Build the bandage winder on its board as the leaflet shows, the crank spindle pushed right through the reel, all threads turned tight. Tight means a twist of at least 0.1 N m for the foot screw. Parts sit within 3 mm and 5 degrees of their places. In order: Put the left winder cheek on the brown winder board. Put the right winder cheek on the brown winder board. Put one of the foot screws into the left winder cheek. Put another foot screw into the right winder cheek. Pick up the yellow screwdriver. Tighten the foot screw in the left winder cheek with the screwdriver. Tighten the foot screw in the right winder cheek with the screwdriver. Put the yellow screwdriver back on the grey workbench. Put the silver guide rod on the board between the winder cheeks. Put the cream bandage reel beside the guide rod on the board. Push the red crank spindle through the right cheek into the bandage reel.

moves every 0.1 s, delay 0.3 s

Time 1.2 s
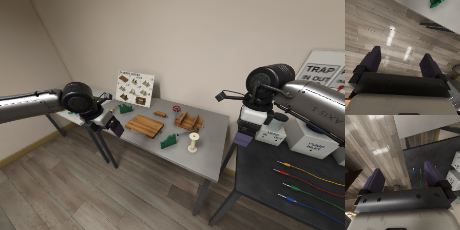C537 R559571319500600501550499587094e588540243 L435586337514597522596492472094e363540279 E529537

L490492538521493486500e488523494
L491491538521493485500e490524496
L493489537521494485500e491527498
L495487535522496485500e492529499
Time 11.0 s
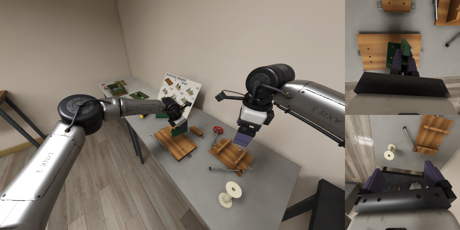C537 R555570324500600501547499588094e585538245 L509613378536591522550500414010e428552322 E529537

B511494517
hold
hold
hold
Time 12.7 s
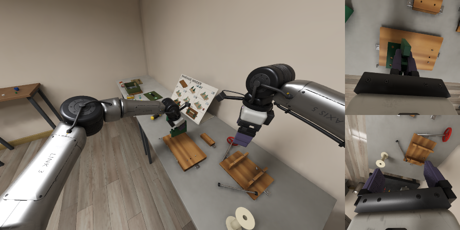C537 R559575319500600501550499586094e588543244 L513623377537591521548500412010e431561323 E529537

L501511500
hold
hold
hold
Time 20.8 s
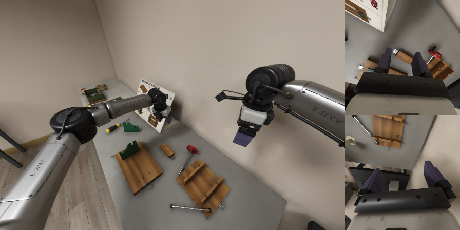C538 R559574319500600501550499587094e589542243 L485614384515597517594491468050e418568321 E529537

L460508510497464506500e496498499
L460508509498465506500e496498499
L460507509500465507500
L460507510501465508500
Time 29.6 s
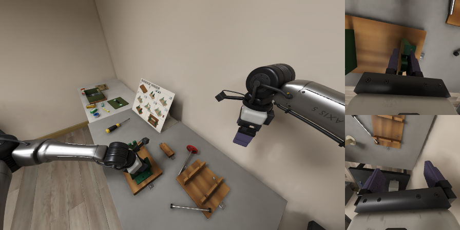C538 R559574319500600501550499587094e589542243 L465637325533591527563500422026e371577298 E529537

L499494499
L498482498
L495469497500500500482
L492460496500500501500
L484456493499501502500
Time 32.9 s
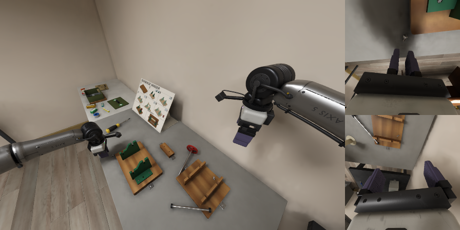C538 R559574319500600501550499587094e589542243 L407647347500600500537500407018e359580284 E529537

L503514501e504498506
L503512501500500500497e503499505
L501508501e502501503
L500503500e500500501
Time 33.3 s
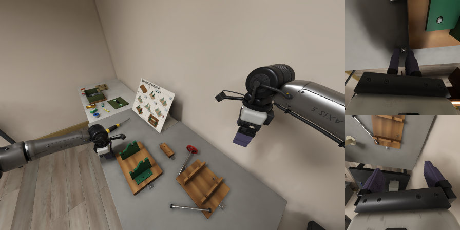C538 R559574319500600501550499587094e589542243 L409653348500600500537500407018e361580288 E529537

L500502500500500500497e500499500
hold
L500502500500500500497
hold
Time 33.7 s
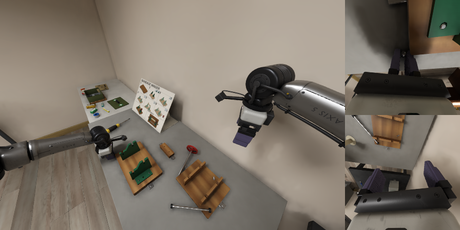C538 R559574319500600501550499587094e589542243 L410654349500600500537500407013e362580289 E529537

L500502499500500500497
hold
hold
hold
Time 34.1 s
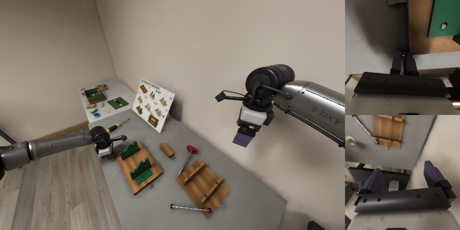C538 R559574319500600501550499587094e589542243 L410655349500600500537500407010e362580288 E529537

hold
L500489500
L498478504
L490481520500505500500
L482494536500509500500
L483504537500509500500
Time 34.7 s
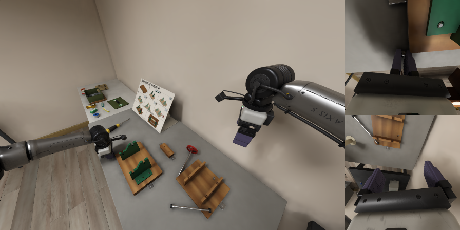C538 R559574319500600501550499587094e589542243 L409650349500600500537500407010e361579288 E529537

L488509527500507500500
L494514514
L497516505
L500511501
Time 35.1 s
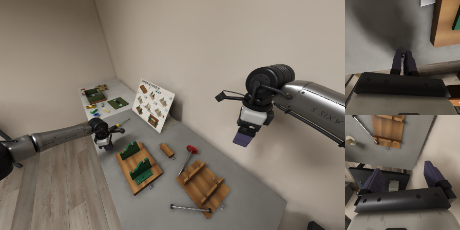C538 R559574319500600501550499587094e589542243 L403650362500600500526500403010e367579293 E529537

L500505499
hold
hold
L500501500500501500510
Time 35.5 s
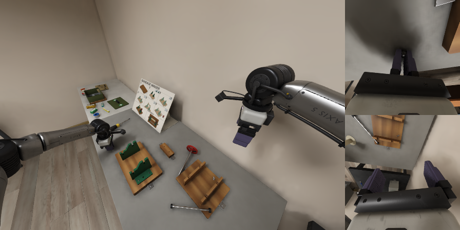C538 R559574319500600501550499587094e589542243 L402655364500600500525500403010e368580295 E529537

hold
L500501499500500500500
hold
hold
hold
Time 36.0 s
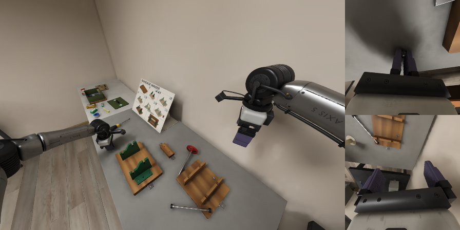C538 R559574319500600501550499587094e589542243 L402655364500600500524500403010e368580295 E529537

L501499499
L501492499
L498483500
L489478498
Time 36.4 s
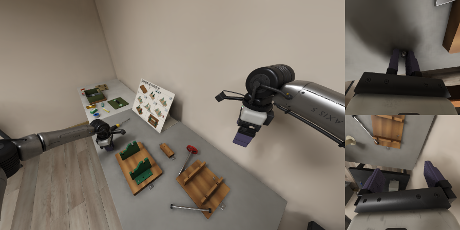C538 R559574319500600501550499587094e589542243 L402655363500600500525500403020e368580295 E529537

L480480496500500500503
L478486494
L482491495
L491495498
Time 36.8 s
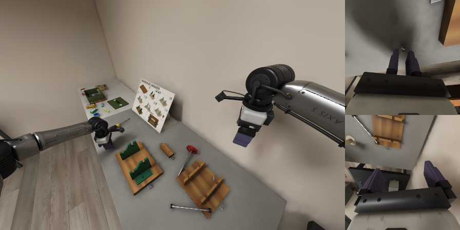C538 R559574319500600501550499587094e589542243 L400648363500600500525500403020e364579291 E529537

hold
L500500500
hold
hold
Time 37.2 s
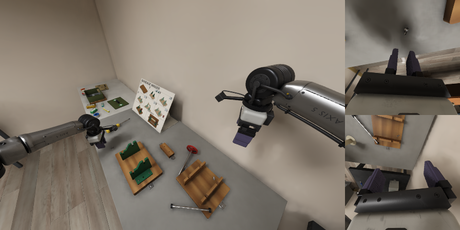C538 R559574319500600501550499587094e589542243 L394644361500600500525500403023e362579288 E529537

hold
hold
L510504503
Re500500499 L521507506e511495513
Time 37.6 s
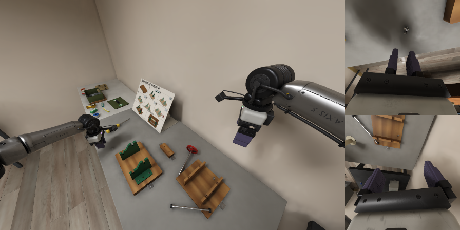C538 R559574319500600501550499587094e589542243 L393644361500600500525500403023e362579288 E529537

L531510508
L533510509501499500500
L526514507
L516514504500499500500
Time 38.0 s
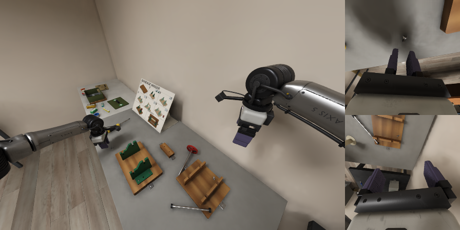C538 R559574319500600501550499587094e589542243 L401647363500600500525500403023e366577293 E529537

L507514502
L502513501500500500497
L501509500
hold
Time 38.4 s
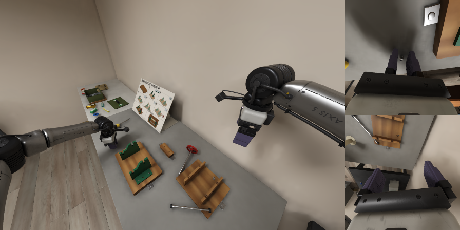C538 R559574319500600501550499587094e589542243 L409652365500600500526500403023e371578298 E529537

hold
L500501500500500500497
hold
L499501500500500500497
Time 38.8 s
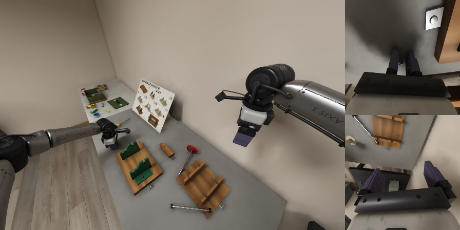C538 R559574319500600501550499587094e589542243 L409654365500600500526500403020e372578299 E529537

hold
L500501500500500500497
hold
L500501500500500500497
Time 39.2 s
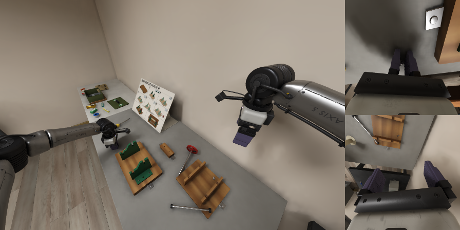C538 R559574319500600501550499587094e589542243 L409654365500600500526500403014e372578299 E529537

hold
hold
hold
L500489500
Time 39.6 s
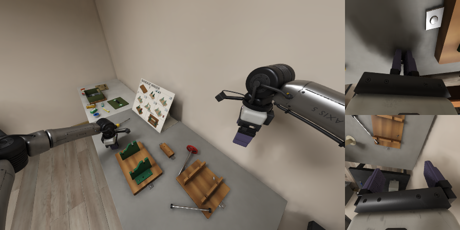C538 R559574319500600501550499587094e589542243 L409654365500600500526500403010e372578299 E529537

L502477499499501498500
L506474498496505492500
L509479495493510487500
L513485493490514482500
L516489492489516478500
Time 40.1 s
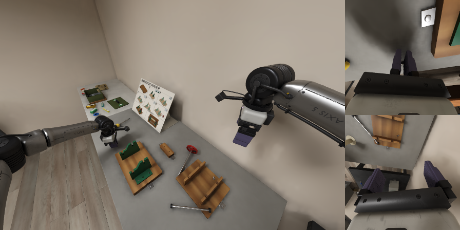C538 R559574319500600501550499587094e589542243 L410648365502600499524498403010e371577298 E529537

L518490492489517475500
L518489492490517474500
L518488491491516473500
L518488491493515472500e508504508
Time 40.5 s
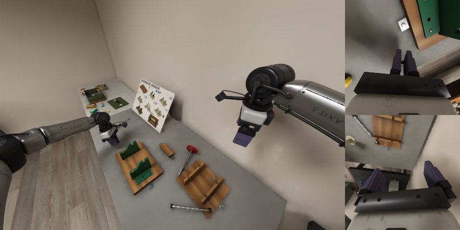C538 R559574319500600501550499587094e589542243 L416642362531593479497479402010e371578298 E529537

L517488492494514471500
L517487492495513471500
L516487492496511470500
L516487492497510470500
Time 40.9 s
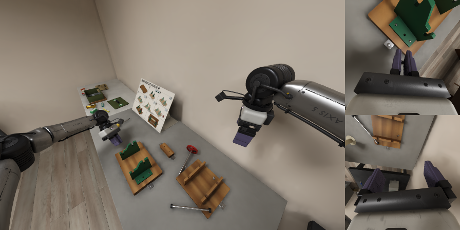C538 R559574319500600501550499587094e589542243 L424637358558571460466476409010e375580302 E529537

L514489494497508473500
L512493494498506477500
L512503493499504483500
L513514491499503488500
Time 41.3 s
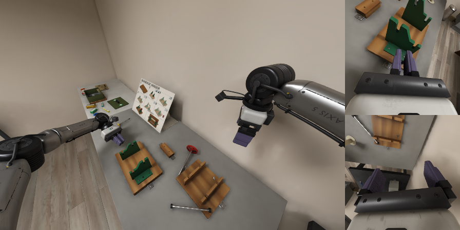C538 R559574319500600501550499587094e589542243 L429632355574544449448489415010e378584303 E529537

L513520492
L510520494499500498500
L505513497
L501505498500500500500
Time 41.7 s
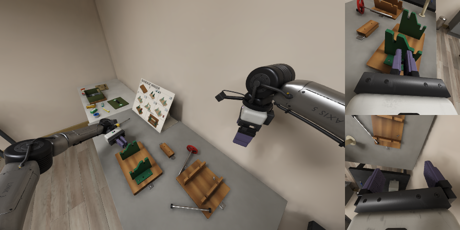C538 R559574319500600501550499587094e589542243 L435634352578526444442500419010e381590305 E529537

hold
hold
L501501500
L501502500
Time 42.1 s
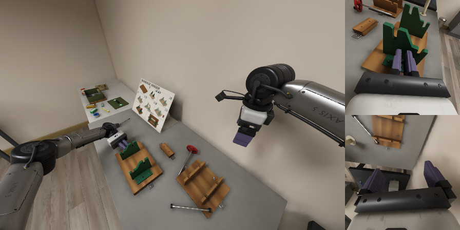C538 R559574319500600501550499587094e589542243 L436639351579525444442500419010e382592306 E529537

L501504500
L500505500
L500506500
L500505500
hold
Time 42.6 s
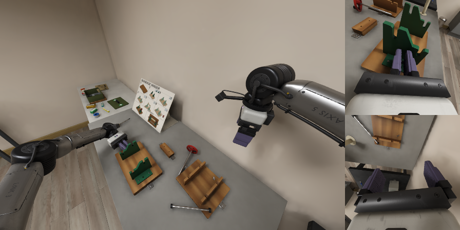C538 R559574319500600501550499587094e589542243 L437640351579525444442500419010e382593306 E529537

hold
hold
R499505501500496500460 L500501500
R499510501500491500460 L500501500500500500507
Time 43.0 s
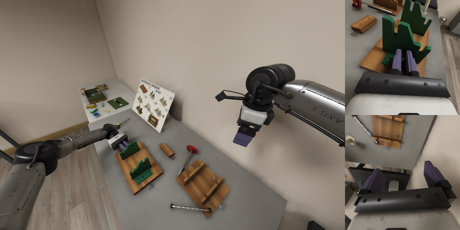C538 R559574319500600501550499587094e589542243 L437642351579525444442500419010e383594306 E529537

R498516502500485500460 L500501500
R498521502500480500500 L499499500
R497528503500475499460 L495489503e498491499
R496532504500470499460 L491476506502499502500
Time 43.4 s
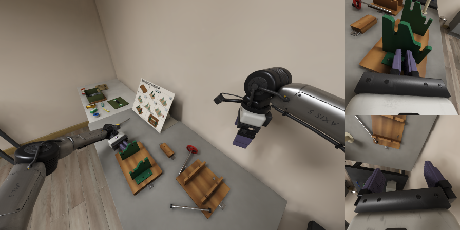C538 R559577319499600501542499591092e589543244 L437642351579525444442500419010e383594306 E529537

R495536505500467500460 L493461504505498505500
R495538505500465500460 L498451498508496509500
R495539504500464500468 L505444490510494512500
R495539505500464499500 L509442486512492514500
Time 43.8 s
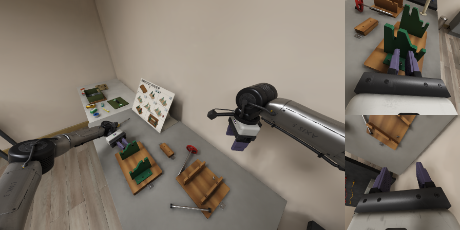C538 R557591321500600501499499600051e591552246 L434633353579529446443501418017e379588304 E529537

R495539505500464499500 L512448483515491517500
R495539505500464500500 L514456481518490519500
R496539504500464500500 L517470477520489522500
R496539505500464499500 L518481475521487525500
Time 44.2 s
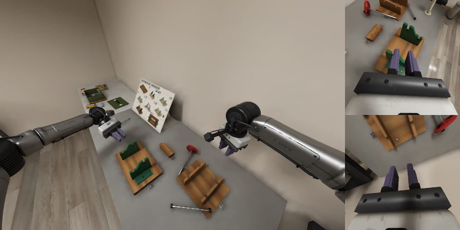C538 R555605323500600501455499589020e591560248 L437612348576550458450504413017e369580296 E529537

R496538505500464499500 L518483474523486526500
R495538505500464500500 L517479475523487526500
R496536504500466500500 L515472477522487526500
R496533504500469500500 L514468478521487524500e517479518
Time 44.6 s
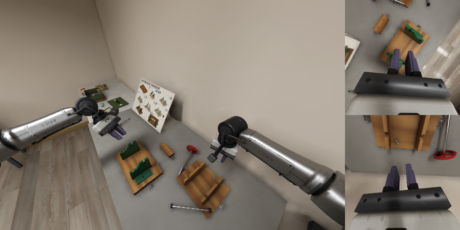C538 R553623325500600500413500549019e589572252 L445600337554584495464518409017e360575286 E529537

R497527504500474500500 L512467482519489520500
R497523503500479500500 L509470485515491516500
R498516502500485500500 L507478489510494511500
R499511502500490500500 L505485492506496508500
